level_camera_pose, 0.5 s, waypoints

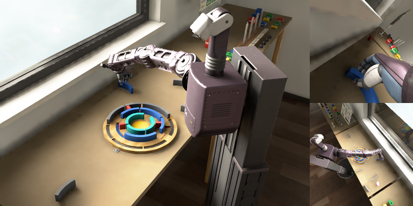R -143 1013 1675, 0 100 0, 46 0 89, 20, tips 13 24 104, 20 57 105, 5 55 105, -8 34 55, -18 33 50. Base. Camera 1847, 2 56 82, 100 -3 0
R464753669500600500546500589020t500500500i500500500m500500500r500500500l500500500 B500500500

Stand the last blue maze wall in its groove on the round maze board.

R464754669500600500546500589010t500502500i500493501m500497500
